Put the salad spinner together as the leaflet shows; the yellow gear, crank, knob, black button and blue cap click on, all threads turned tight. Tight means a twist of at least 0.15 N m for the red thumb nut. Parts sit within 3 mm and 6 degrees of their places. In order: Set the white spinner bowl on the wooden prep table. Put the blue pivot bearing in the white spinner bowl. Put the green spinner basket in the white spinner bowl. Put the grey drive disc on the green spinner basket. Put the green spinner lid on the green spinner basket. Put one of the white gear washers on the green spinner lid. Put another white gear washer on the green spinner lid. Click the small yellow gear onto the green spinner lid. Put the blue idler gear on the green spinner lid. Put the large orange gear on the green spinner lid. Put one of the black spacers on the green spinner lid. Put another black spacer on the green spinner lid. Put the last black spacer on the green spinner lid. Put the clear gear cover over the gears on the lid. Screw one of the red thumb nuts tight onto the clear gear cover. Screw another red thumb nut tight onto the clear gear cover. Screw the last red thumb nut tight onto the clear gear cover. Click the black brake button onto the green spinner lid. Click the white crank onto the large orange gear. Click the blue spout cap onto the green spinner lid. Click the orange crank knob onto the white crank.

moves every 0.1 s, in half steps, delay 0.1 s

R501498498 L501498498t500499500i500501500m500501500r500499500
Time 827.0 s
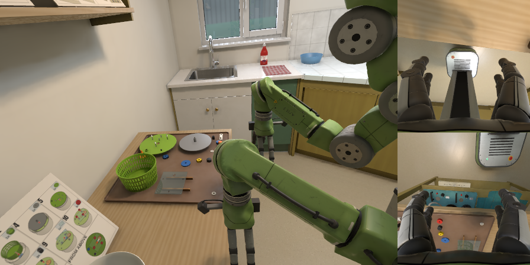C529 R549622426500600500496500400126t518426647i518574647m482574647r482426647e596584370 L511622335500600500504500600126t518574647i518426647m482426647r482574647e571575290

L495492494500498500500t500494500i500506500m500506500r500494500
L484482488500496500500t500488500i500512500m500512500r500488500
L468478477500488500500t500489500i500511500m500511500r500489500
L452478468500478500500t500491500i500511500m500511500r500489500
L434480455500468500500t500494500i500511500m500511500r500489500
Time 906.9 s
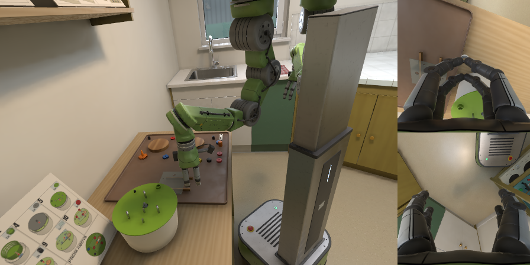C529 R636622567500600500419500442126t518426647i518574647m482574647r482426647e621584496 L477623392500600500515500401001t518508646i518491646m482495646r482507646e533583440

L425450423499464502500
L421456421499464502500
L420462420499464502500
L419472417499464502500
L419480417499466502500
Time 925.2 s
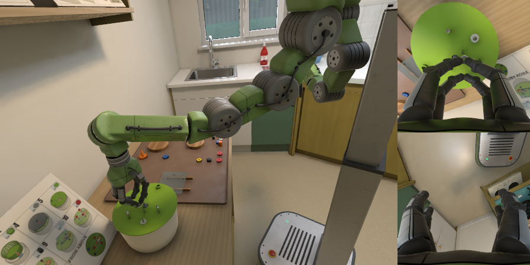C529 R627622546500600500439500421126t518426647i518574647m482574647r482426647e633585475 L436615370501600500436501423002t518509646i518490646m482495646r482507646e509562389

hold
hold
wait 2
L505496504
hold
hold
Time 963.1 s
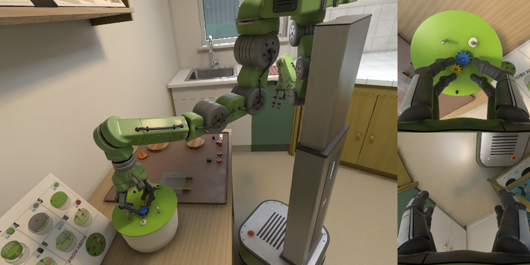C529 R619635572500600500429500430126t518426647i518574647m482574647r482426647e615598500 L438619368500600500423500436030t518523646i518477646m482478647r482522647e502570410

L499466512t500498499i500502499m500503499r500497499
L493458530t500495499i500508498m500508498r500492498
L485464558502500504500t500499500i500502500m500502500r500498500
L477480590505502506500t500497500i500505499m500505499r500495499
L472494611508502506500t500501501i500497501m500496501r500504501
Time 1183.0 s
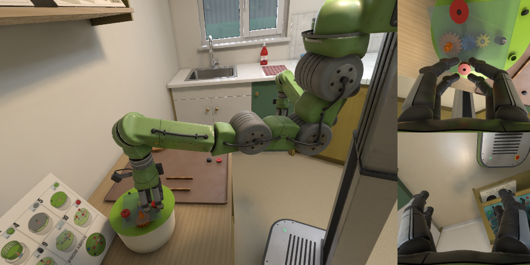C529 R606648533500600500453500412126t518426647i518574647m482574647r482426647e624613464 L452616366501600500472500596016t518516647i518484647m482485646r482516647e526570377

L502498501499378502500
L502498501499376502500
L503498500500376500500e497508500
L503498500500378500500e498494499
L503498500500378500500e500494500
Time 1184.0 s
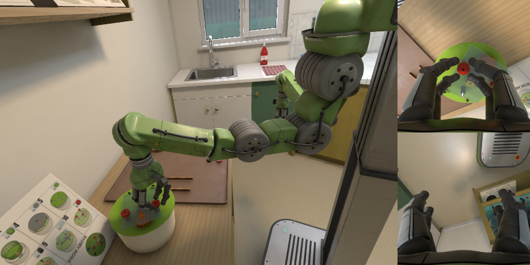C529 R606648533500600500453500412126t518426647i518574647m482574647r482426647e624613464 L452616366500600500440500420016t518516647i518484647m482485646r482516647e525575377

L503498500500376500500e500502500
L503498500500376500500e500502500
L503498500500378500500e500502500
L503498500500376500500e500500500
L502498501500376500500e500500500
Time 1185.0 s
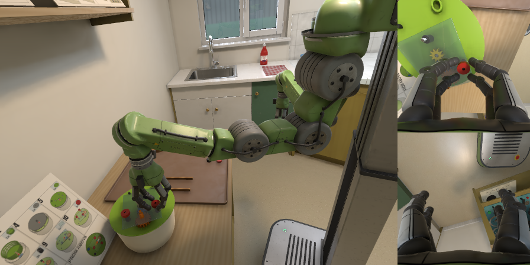C529 R606648533500600500453500412126t518426647i518574647m482574647r482426647e624613464 L452616366501600500600499500014t518515647i518485647m482485646r482515647e525575377

L503500500502394501500t500495500i500506500m500504500r500494500
L503498500502414501500t500495500i500506500m500504500r500494500
L503498500500448500500t500495500i500506500m500504500r500494500
Lt500499499m500504500
Lt500500499m500505500
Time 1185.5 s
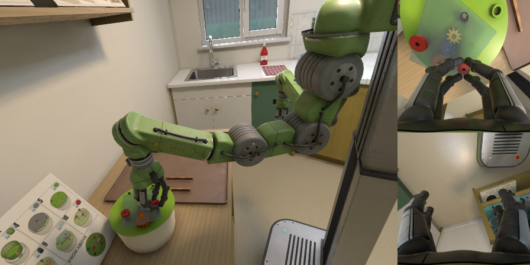C529 R606648533500600500453500412126t518426647i518574647m482574647r482426647e624613464 L452616366500600500567500574000t518508647i518493647m482491646r482507647e524579377

Lt500496498i500506497m500503498r500494497
L503498500500506500500t500490497i500513494m500510495r500487494
L503498500500532500500t500486494i500520489m500517491r500480489
L503498500500566500500t500485493i500521488m500519490r500479488
L503498500500596500500r500480489e507480500
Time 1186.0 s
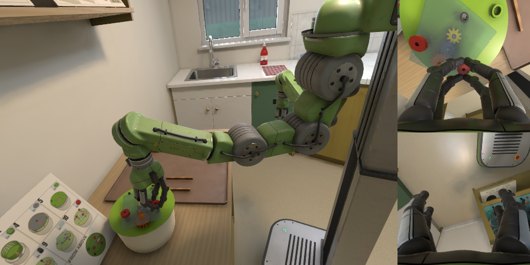C529 R606648533500600500453500412126t518426647i518574647m482574647r482426647e624613464 L452616366500600500572500569000t519506646i518495647m482493646r482504647e524578377

L502498501500614500500i500518490r500483491
L502498501500620500500m500515492
L503498502502622501500
L503498500502622501500
L503498500500624500500
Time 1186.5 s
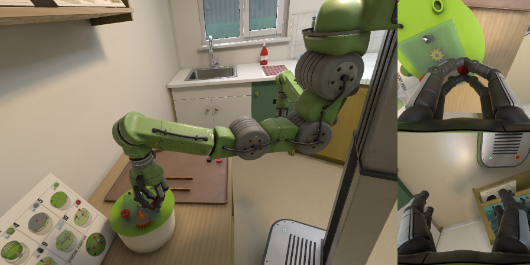C529 R606648533500600500453500412126t518426647i518574647m482574647r482426647e624613464 L452616366500600500598500479000t519504646i518497646m482497644r482503646e526573377

L503498500500624500500r500481489
L502500501500624500500
L503500500500622500500
L503498500500624500500
L503500500500622500500e502496501
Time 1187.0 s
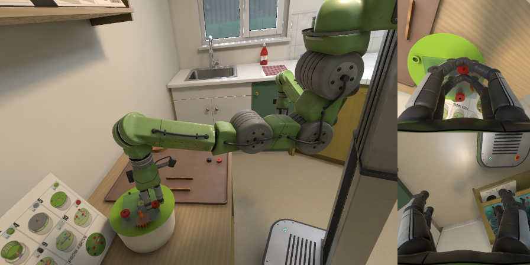C529 R606648533500600500453500412126t518426647i518574647m482574647r482426647e624613464 L452616366500600500524500403000t519503645i518496646m482497644r482504647e527568377

L502500501500622500500
L502500501500622500500e499504502
L503498500500624500500e500504500
L503500500500624500500
L503500500500624500500e500500500
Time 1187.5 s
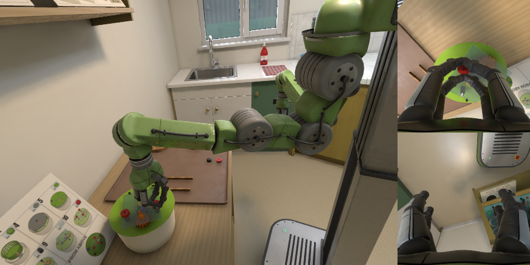C529 R606648533500600500453500412126t518426647i518574647m482574647r482426647e624613464 L452616366500600500425500434000t519503645i518496646m482497644r482504647e527567377

L503498502500622500500e499508502
L502498501500622500500e499508502
L502500501500624500500
L503500500500624500500e502498501
L503500500502624501500e500504500
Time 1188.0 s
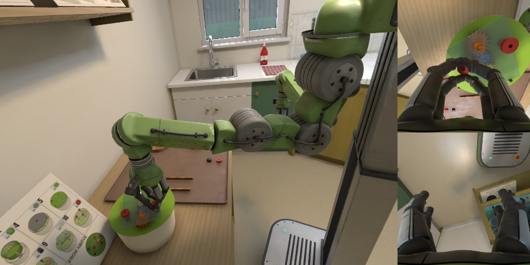C529 R606648533500600500453500412126t518426647i518574647m482574647r482426647e624613464 L452616366501600500407501537000t519502645i518495647m482497644r482505647e527567377

L503500500502624501500e500504500
L503500500500624500500e502500501
L503500500500620500500
L503498500500606500500t500495497i500514492m500508496r500485491e502494501
L503498500500586500500t500506500i500500497m500497500r500499496e500504500
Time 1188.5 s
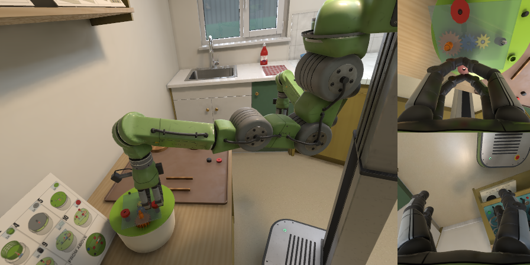C529 R606648533500600500453500412126t518426647i518574647m482574647r482426647e624613464 L452616366501600500492500600000t519502645i518495647m482497644r482506647e527566377

L503500500500552500500t500512502i500491500m500489503r500508499
Lt499512502i500491500m500488503r500508500
Li500492501r500507501
Li500496500
L502498501502496501500t500501500
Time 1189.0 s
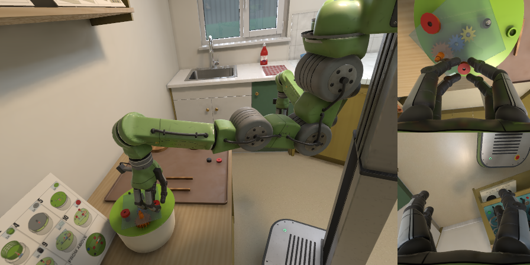C529 R606648533500600500453500412126t518426647i518574647m482574647r482426647e624613464 L452616366501600500532500595013t518515647i518486647m482486646r482514647e527567377

L502498501502472501500
L502498501500440500500
L503498500497414500500
L503498500499398502500
L503498500500390500500
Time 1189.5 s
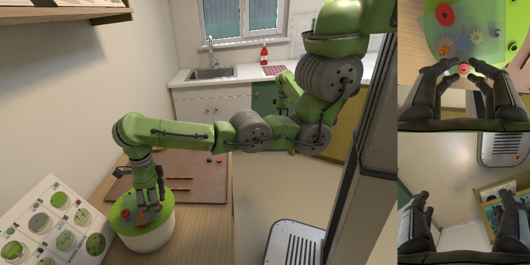C529 R606648533500600500453500412126t518426647i518574647m482574647r482426647e624613464 L452616366501600500495500600015t518516647i518484646m482484646r482516647e527569377

L503498500500390500500
L502498501500390500500
L502498501500390500500
L503498500500388500500e496508499
L503498500500390500500
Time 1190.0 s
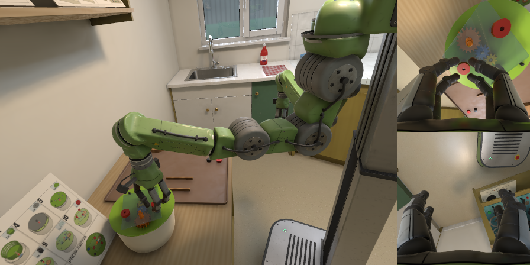C529 R606648533500600500453500412126t518426647i518574647m482574647r482426647e624613464 L452616366500600500414500551016t518516647i518484646m482484646r482516647e525574377

L503500500500390500500e500500500
L503498500500390500500t500503500i500497500m500497500r500503500
L503498500500388500500t500508500i500492500m500492500r500508500e502498501
L503498500500390500500
L502498501500404500500e500500500
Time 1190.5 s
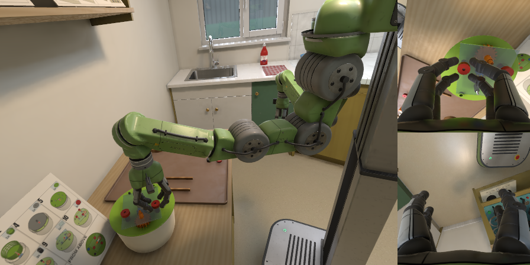C529 R606648533500600500453500412126t518426647i518574647m482574647r482426647e624613464 L452616366500600500410500456022t518519647i518481646m482482646r482519647e525575377

L502498501500422500500
L493496507500454500500
L483494510
L480492510
L486494509
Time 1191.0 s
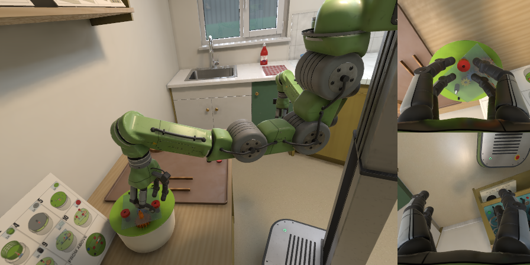C529 R606648533500600500453500412126t518426647i518574647m482574647r482426647e624613464 L450615367500600500448500415031t518524647i518476647m482477646r482524647e523575377

L493496507
hold
hold
hold
hold
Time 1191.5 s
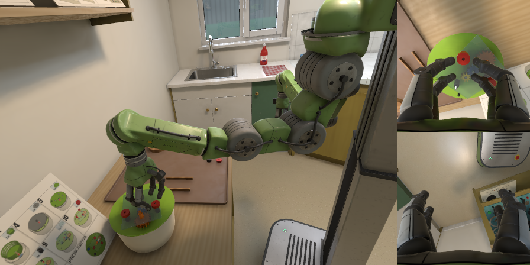C529 R606648533500600500453500412126t518426647i518574647m482574647r482426647e624613464 L448615368500600500448500415031t518524647i518476647m482477646r482524647e521574377

L503498500
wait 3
L504498498500484500500
L502500497500472500500t500497500i500503500m500502500r500497500e500498500
L502500497500478500500t500495500i500505500m500505500r500494500
L503498500t500495500
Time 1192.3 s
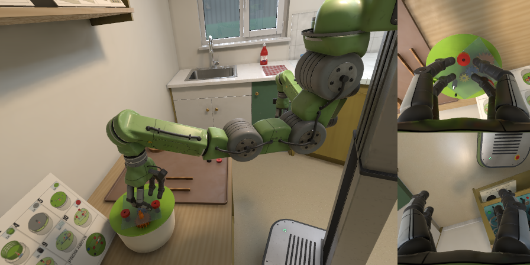C529 R606648533500600500453500412126t518426647i518574647m482574647r482426647e624613464 L448615368500600500456500410030t518523647i518477647m482477646r482523647e521575377

Lt500495500i500505500m500505500r500494500
Lt500495500i500505500m500505500r500494500
Lt500495500i500505500m500505500r500494500
Lt500501500i500500499m500505500r500494500
Li500500499m500505500r500494499
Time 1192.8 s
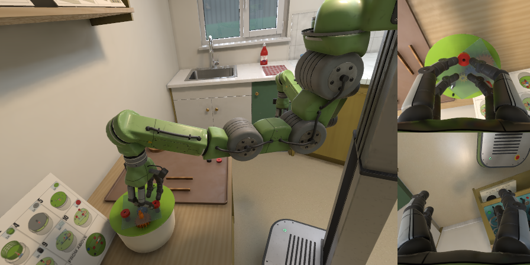C529 R606648533500600500453500412126t518426647i518574647m482574647r482426647e624613464 L448615367500600500460500409018t518517647i518483647m482484647r482514647e521574377

Lt500501499m500505500r500494499
Lm500505500r500495500
Li500499500m500505500r500495500
Lm500505500
Lt500499500i500501500m500501499r500499499
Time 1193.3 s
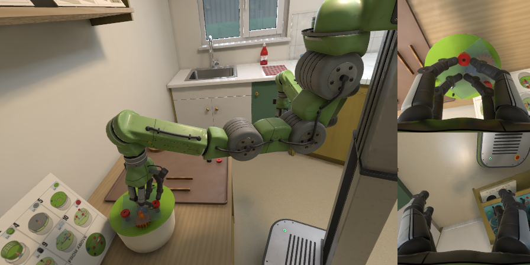C529 R606648533500600500453500412126t518426647i518574647m482574647r482426647e624613464 L448615368500600500459500409020t518518646i518482646m482491647r482506647e521574377

Lt500493498i500510497m500509495r500490495
Lt500492498i500511497m500511495r500489495
Lt500495499i500507498m500508497r500492497
Lt500497499i500506498m500509496r500491496
Lt500497499i500507498m500510496r500490496
Li500508497m500511495r500488495
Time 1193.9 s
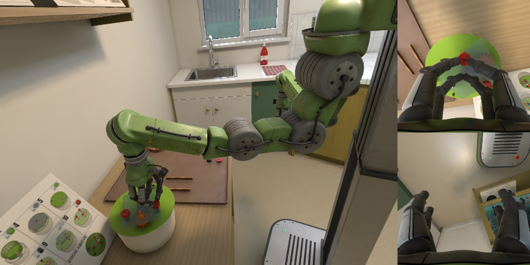C529 R606648533500600500453500412126t518426647i518574647m482574647r482426647e624613464 L448615368500600500460500409010t518513645i518487645m482493646r482505646e521574377

L503502500500502500500t500495498i500510496m500513494r500487494
L503506502500516500500i500511496m500514494r500486493
L505508504500532500500t500494497i500512495m500515493r500485492
L506510505500540500500t500493497i500513494m500516492r500484491
L506512505500542500500t500492497i500515494m500518491r500483491
L505512504500542500500t500491496i500516493m500519490r500482490
